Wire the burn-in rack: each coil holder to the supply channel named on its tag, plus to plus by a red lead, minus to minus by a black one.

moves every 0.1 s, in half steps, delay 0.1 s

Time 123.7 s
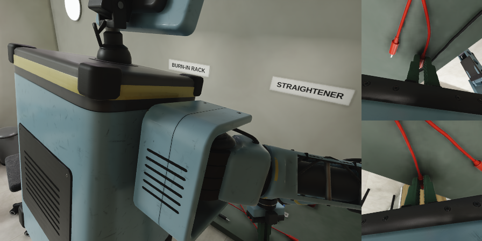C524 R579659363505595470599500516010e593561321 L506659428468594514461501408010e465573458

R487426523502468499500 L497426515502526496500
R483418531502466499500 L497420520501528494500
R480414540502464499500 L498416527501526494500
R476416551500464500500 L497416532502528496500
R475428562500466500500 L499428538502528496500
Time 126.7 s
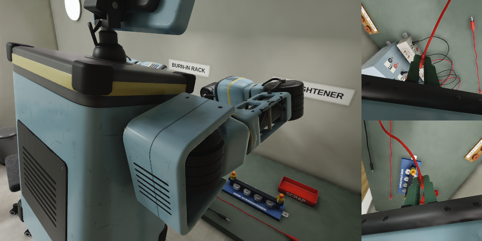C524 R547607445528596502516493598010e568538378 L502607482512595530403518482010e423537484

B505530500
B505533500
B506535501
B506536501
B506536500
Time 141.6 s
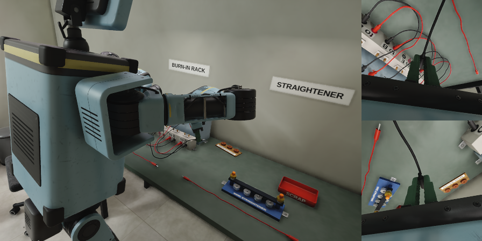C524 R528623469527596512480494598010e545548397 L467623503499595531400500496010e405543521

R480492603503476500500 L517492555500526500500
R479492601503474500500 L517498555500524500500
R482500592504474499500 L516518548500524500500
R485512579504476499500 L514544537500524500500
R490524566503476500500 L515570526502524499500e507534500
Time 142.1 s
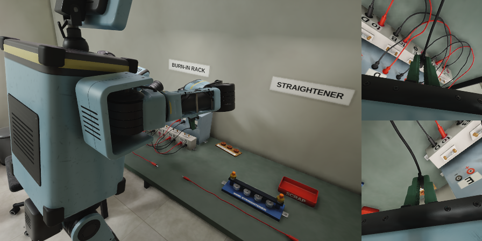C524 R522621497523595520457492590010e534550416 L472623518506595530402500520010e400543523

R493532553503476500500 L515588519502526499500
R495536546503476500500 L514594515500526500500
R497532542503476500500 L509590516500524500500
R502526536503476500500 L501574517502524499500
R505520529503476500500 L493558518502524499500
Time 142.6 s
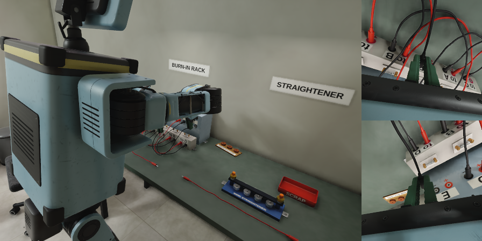C524 R520629513517595526438490578010e526557426 L475646524513595528409500542010e402556522

R507512522504476499500 L490540520500524500500
R508510517503478500500 L487530520500522500500
R508506511501484502500 L491520514500516500500
R506502508502490499500 L493514510500510500500
R502502503
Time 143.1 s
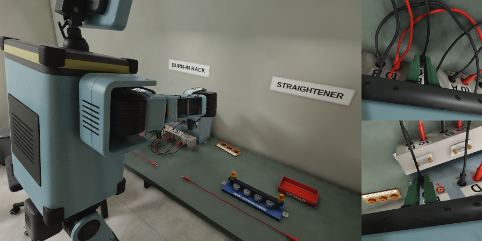C524 R522633519511594531423488563010e524561427 L473657529519595525420500560010e399562523

R500502500500498500500 L498500501500502500500
hold
hold
R506500505 L505500506
R513500510 L508498511500498503500
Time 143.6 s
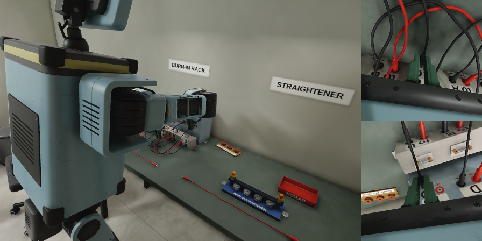C524 R522633519511594532422488561010e523561427 L472658529520595525422500562010e398562523

R513500513497498500500 L511498512
R511500512 L510500510
R508500511500500500500 L507500510
R506500511 L507500510
L507500510
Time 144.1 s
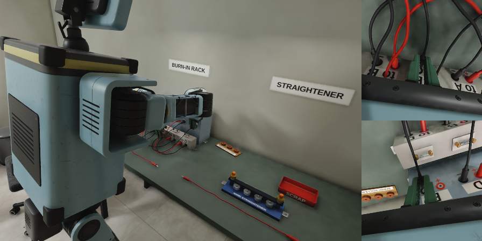C524 R525633522510595531421489561010e520562430 L474657532518595524421499562010e400562522

R505500506
hold
hold
R508500511 L507500512
R513502517502502499500 L512500519
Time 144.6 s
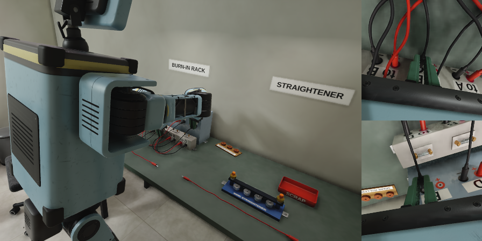C524 R525633522510595531421489561010e519562431 L475657533518595524421499562010e401563522

R518502524505502496500 L517502522503500498500
R523502527506500495500 L521502527506500495500
R527502532506500495500 L525502533
R531502537 L528500537505500494500
R528504537509500496500 L525500533
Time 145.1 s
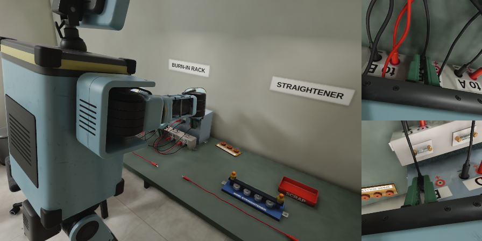C524 R527633524511595530422490561010e514564434 L477657535518595525421499562010e403564521

hold
R518502524508500497500 L518500527505500496500
R512502516506500498500 L511500517502500496500
R505502506504500499500 L504500509500500497500
R500502500503500500500 L498500501
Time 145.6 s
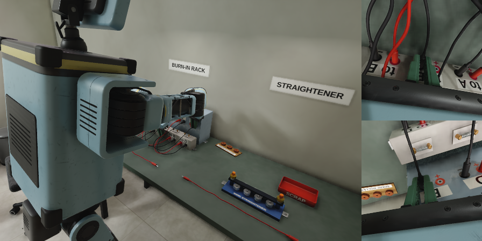C524 R527633525511595530422490562010e514563434 L477657535518595524421499562010e402564521

R499502498 L498500501502500499500
hold
hold
R500502500500500500518 L498500501500498500518
hold
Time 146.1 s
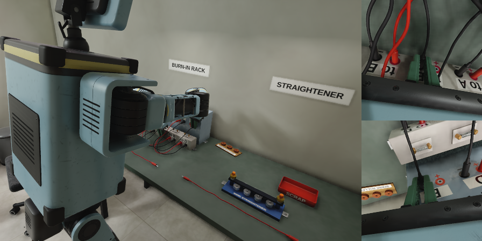C524 R527633525511594531422489561010e517563433 L477657535519595524421500562010e401563522

hold
hold
R499496498
R499486496 L499488496
R498474491 L497472492
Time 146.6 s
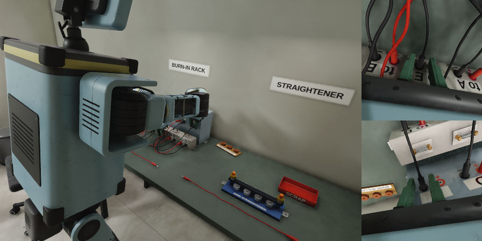C524 R527633524511594531422489561028e517563432 L476657535518595524421500561028e401563522

R500460480499504498500 L492446489500494500500
R500458470497510500500 L486426485500486500500e484446512
R505460461498518501500 L485408484500476500500e484436509
R510470450497524500500 L485402481500468500500e488438507
R519478440497526500500 L486408475500464500500
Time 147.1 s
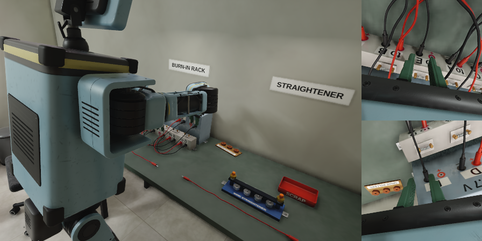C524 R527623518513595529427489567028e525556426 L474641532516595526415500553028e397552524

R528484431497528500500 L489422466498462501500
R539486420497528500500 L496438455500462500500
R546490409497528500500 L499456443500462500500
R552496403497528500500e544480426 L500474437498462501500
R553496402497528500500 L501482436498462501500
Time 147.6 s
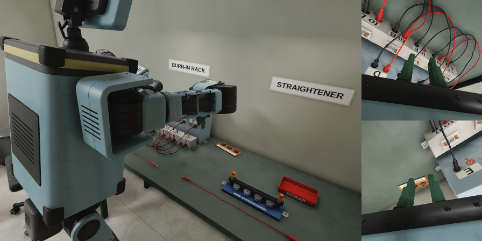C524 R536619497521595523447491584028e538550411 L471621521506595531402500520028e399541523

R553500402497528500500 L502492433500462500500
R554504399496528501500 L501498432500460500500
R555502400497528500500 L501502432498460501500
R555502400496528498500 L502502433500462500500
R554504399494528499500 L502504433500462500500
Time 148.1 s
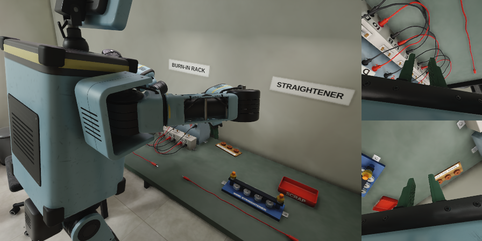C524 R550619470526595515471493596028e548547388 L472619503494595530402499482028e410540518

R553502402497528500500 L500502434500462500500
R551502406497528500500e506494422 L499504436500464500500
R546502412497526500500e502494433 L500502440500466500500
R535500433497518500500 L502502456500474500500
R522502456497512500500 L501500472498484501500
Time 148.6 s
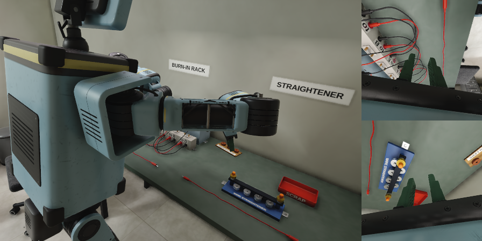C524 R565620443529595505497496600028e550546367 L472620485484595527414500450028e420542511

R510500480 L499500486497492500500
R504500495500502500500
L500502500500500500500
hold
hold
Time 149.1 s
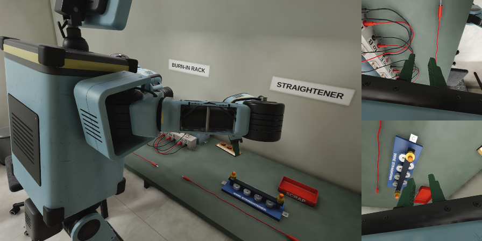C524 R568620437530595502503497600028e550547362 L472620481482595525418499443028e422543510

B500496497
B501491493
B501485489
B501480485
B501475480
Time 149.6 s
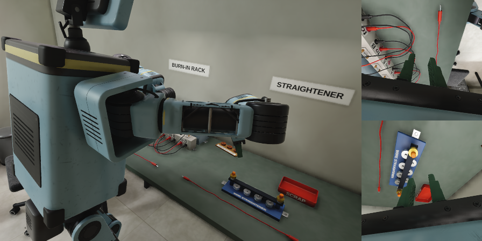C524 R571620433530595501505497600028e552547357 L476620478482595525417499445028e427543507

B501471477
B502468475
B502466473
B502465472
B501466473
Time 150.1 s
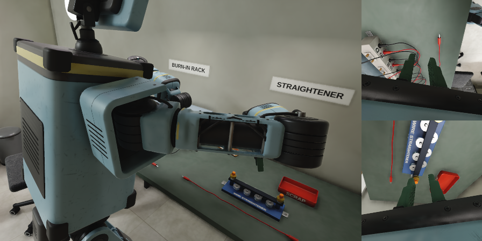C524 R586620409530595499514497599028e561547335 L496620462485595527412499452028e450543496

B501467474
B502469476
B502473478
B501477482
B501482486
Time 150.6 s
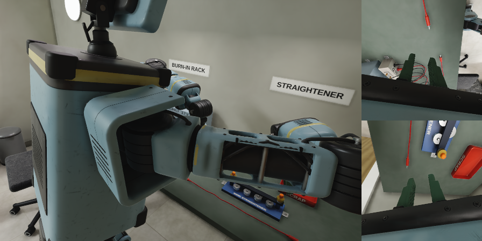C524 R600620381529596496523497597028e567547311 L515620443487595529408499461028e473543482

L497498502 B501487490
B500493494
hold
hold
hold
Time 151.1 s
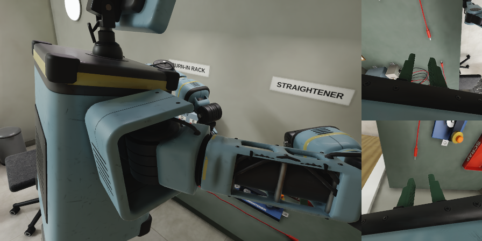C524 R604620371529596495527497596028e569547302 L521620436488595529407499464028e480543476

hold
hold
hold
hold
hold
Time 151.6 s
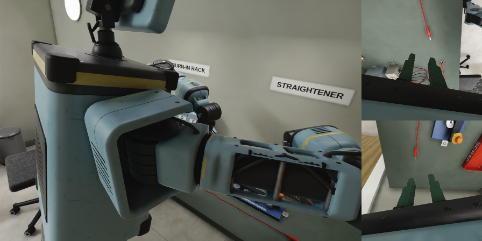C524 R604620371529595495527497596028e569547302 L521620436488595529407499464028e480543476

R500510500500504500500 L500510500500494500500
R500520500500508500500 L497520500500488500500
R500534500497512500500 L497534500500482500500
R498544501497518500500 L498544501500476500500
R498554501498522501500 L496554501500470500500
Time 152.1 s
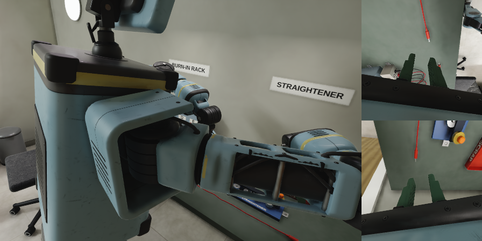C524 R604624371529595493532498595028e570548304 L521624436486595528410499457028e480546476

R498556501500522500500 L496556501500468500500
R497556500499522498500 L494556499500468500500
R497556500497522500500 L494556499502470499500
R498552501497520500500 L494554499502472499500
R498548501499518498500 L496548498499472498500
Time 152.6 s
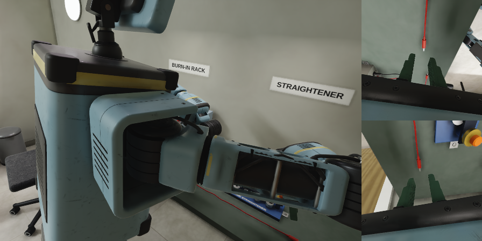C524 R603639371527595485551499586028e571555312 L519639436478595523426500432028e481557474

R498536501500514500500 L497536500499478498500
R500524500500510500500 L498524501500486500500
R498512501 L500512500
hold
R500500500500500500500 L500500500
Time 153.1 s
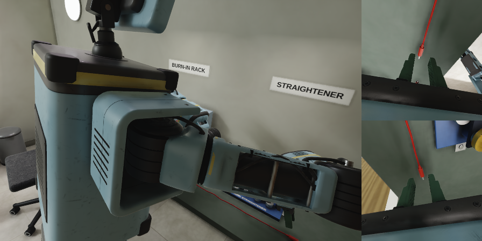C524 R603648372525595481561500579028e571560316 L519648436475595519439500421028e481563473

hold
R500500500500500500492 L498502501500500500492
R502506496 L497508502
R507516492 L494516505
R513528487 L488526511
R515534486 L485534514
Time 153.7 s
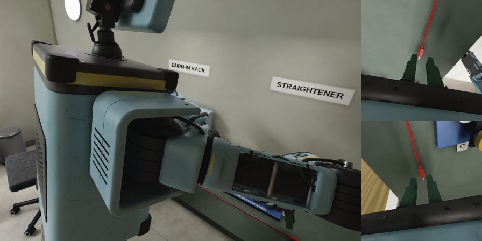C524 R603650371525595481561500579020e571561316 L518650437475595519439500421020e480564473

R513538487 L486538511
R512536489e498510511 L490536510
R507532492e500510513 L493532508
R503524498500498500500 L495526504
R500520497 L497518500
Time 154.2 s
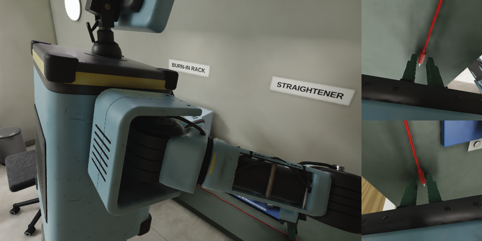C524 R607659368525595481561500579020e571564318 L515659440475595519439500421020e478569474

R503512500500500500500 L500510500
hold
R498502501
hold
R498502501500500500480 L500504500500500500480
hold
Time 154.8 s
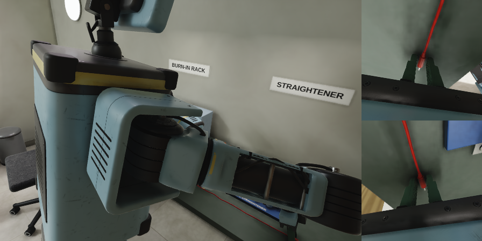C524 R607662367525595481560500580020e570566319 L514662440475595519439500421020e478571474

hold
hold
hold
hold
R501492504500496500500 L502494503502506499500
R501480504503490500500 L502480503502512499500
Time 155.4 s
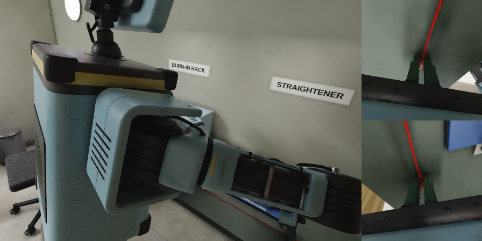C524 R607662367525595480561500580010e570566319 L514662439475595519439500421010e478571474

R501462504503486500500 L503462500500520500500
R495448504502482499500 L503448500500528500500
R493438508502478499500 L504438502500532500500
R493432508501476502500 L505432504500534500500
R490424510501474502500 L508424504501534502500
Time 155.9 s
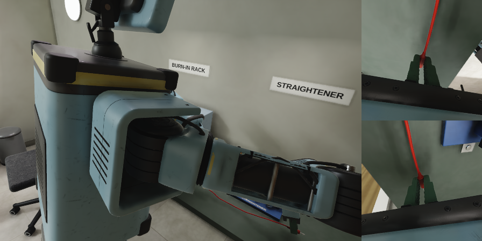C524 R606651369528595486548498588010e571560313 L515651440480595524423500436010e478563476

R485420514503476500500 L512420506501534502500
R482422519503476500500 L516422508498534501500
R477424523501476502500 L521426511498534501500
R469432531501476502500e499468496 L530432520500534500500
R462438539503476500500e501470504 L539436525500534500500
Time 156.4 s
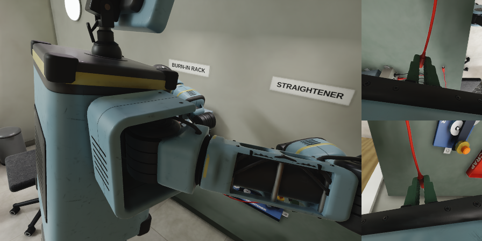C524 R601629373530595495526497597010e570551305 L519629442489595529407500464010e477548479

R456442544502474499500 L545440529500536500500
R452444546502476499500 L545444529502534499500
R454446545501478502500 L545446529502532499500
R459452542501478502500 L541452527500530500500
R469464531501482502500 L531464521500524500500
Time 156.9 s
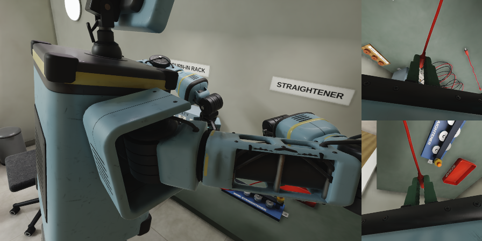C524 R590613385530595504503495600010e570544308 L531613450499595531400500496010e475538481

R480476520503490500500 L520476513500516500500
R490488510 L511488504
R497496502500498500500 L504496502
hold
hold
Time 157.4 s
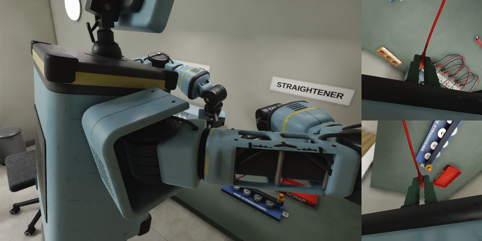C524 R584607390529595508494494600010e571542310 L536607453503595531400500509010e475535481

hold
hold
B500502501
B500505502
B500509503
B500512504
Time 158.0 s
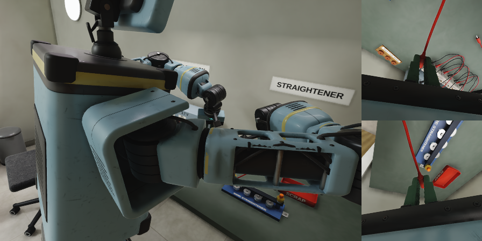C524 R584607392529595508493494600010e570542311 L535607454502595531400500508010e474535482

B499515506
B499518507
R498500501 B499521508
B499525510
B499527511
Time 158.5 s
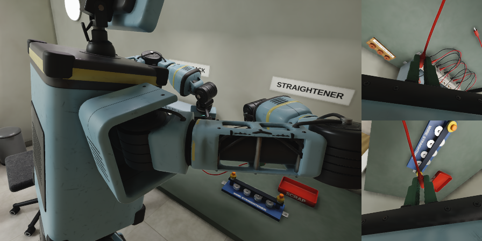C524 R577607403529595509490494599010e566542321 L526607464502595531400500506010e466535489

B499529511
B499531512
B499533513
B499535513
B498537514
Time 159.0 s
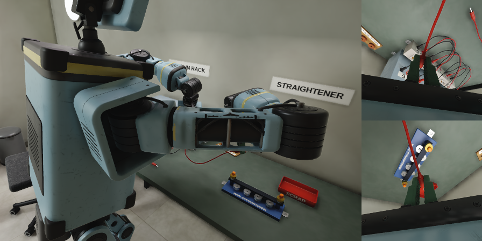C524 R564607422528595510486494599010e558542339 L511607481500595531400500501010e450535503

B498537515
B498537515
B499538514
B499539514
B498538515
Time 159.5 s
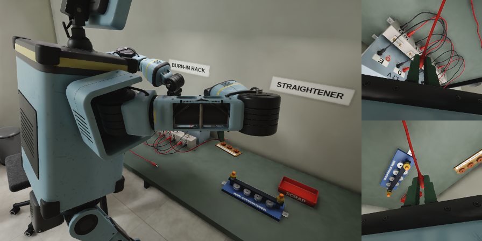C524 R548607444528595512480494598010e546542361 L491607500499595531400500496010e429535518

B498537515
B498536514
B499535514
B499534513
B499532512
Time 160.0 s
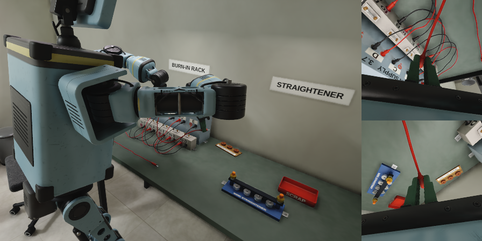C524 R531607465527595513475494597010e533542382 L471607518497595531400500490010e408535532

B499530512
B499528511
B499525509
B499522508
B499519508
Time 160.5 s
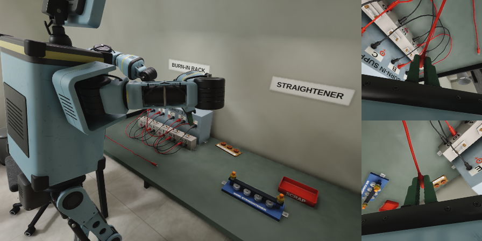C524 R517607480527595514471494596010e522542398 L455607530496595531401500486010e390535543

B499516507
B500513505
B500510503
B500506502
hold
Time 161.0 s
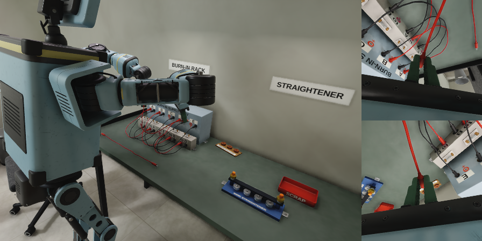C524 R510607488526595515469494595010e516542406 L447607536495595530401500484010e381535548

hold
hold
hold
hold
R498508514500496500500 L506508495500506500500
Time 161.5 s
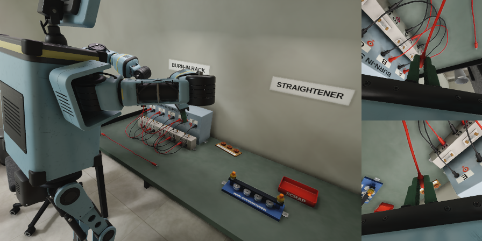C524 R510607488526595515469494595010e516542406 L447607536495595531401500484010e381535548

R496516531500492500500 L514516489500512500500
R493530550501486502500 L524528482500518500500
R491538570503482500500 L532538476500526500500
R490542576503480500500 L535550476500530500500
R491542574503476500500 L534556479502532499500
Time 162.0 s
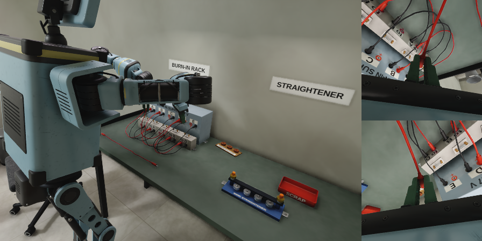C524 R508614500524595518458493591010e515544416 L453615532500595531400499501010e385539546

R500542563504476499500 L530568487502534499500
R505538549506476501500 L525578496502534499500
R509536538504476502500 L518588504499534498500
R511534532503478500500 L513590510499534498500
R513532530503478500500 L511590514502532499500
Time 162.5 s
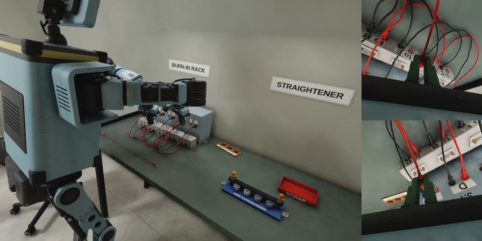C524 R509625515518595526439490578010e513551428 L460636530510595529405500532010e389551543

R515528529503476500500 L513584513502532499500
R515524526503478500500 L513570510500532500500
R517518525503480500500 L512554509500528500500
R513512520503484500500 L508536507502522499500
R507508512502490499500 L504522505502514499500
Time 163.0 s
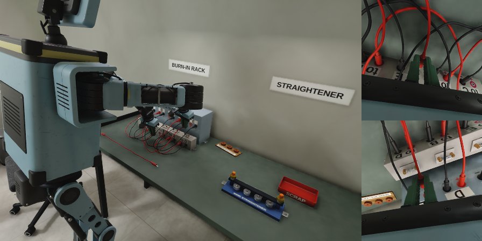C524 R513632522512594531424488564010e511556432 L463655533518595526419500558010e389564541

R505502506 L502510503500506500500
hold
hold
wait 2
R505500506 L505500506
R511502512500498500500 L511500512
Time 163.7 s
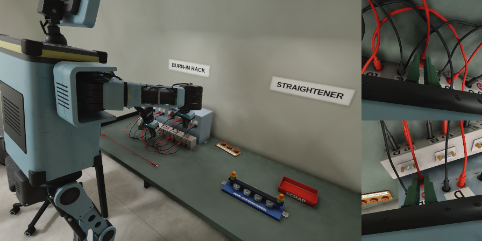C524 R514633524511594532422488562010e510557433 L463657534519595525421500562010e389566541

R514502515 L514500515498500501500
R512502516 L514498515
R510500513 L513498513
R508500511 L510500513
R510500513 L511500514
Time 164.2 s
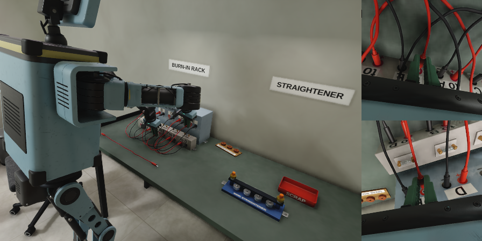C524 R517633527511594532422489561010e509558436 L466657537519595524421500562010e391567539

R513500517 L513500517
R521500527503500498500 L518500524504500499500
R521502531505500496500 L524500532506500495500
R524502535506500495500 L524500535506500495500
R529502538 L528500539
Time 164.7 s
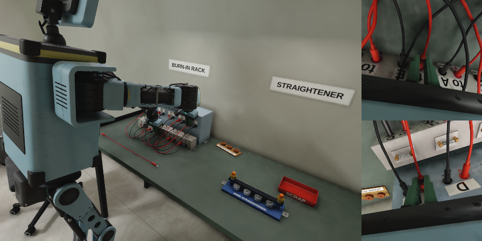C524 R519633530511594531422489561010e507559440 L469657540518595525421499562010e392568537

R525502536508500497500 L528500539
R523502533 L523500533
R517502525508500497500 L517500525505500494500
R511502517506500498500 L509500516504500495500
R503502508504500499500e504490492 L503500508502500496500
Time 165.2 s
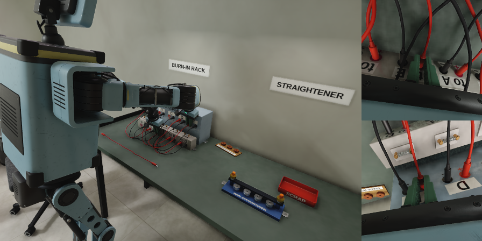C524 R520633531511594531421490561010e506560442 L469657541518595525421499562010e393569536

R498502501503500500500e505490494 L497500500502500499500
R498500501 L497500500
L497500500500500500500
hold
hold
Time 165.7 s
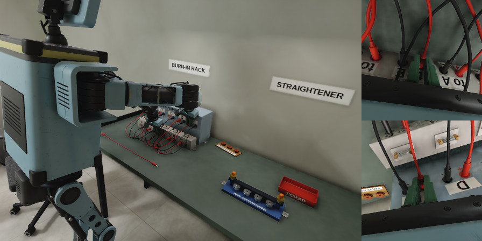C524 R520633531511594532421489561010e507558440 L469657541519595524422500562010e392568538

R498500501500500500518 L497500500500498500518
hold
hold
R500500500
R500498500 L500498500
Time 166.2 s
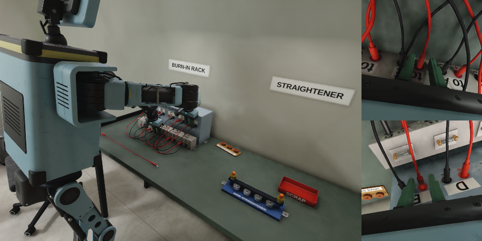C524 R519633531511594532421489561028e507558440 L469657541519595525421500561028e392568538

R499488496 L498488497
R498476491 L495474494
R498464481500506500500 L492454489500496500500
R499460473500512500500 L489436486500488500500
R505464466498520501500 L487422487500480500500
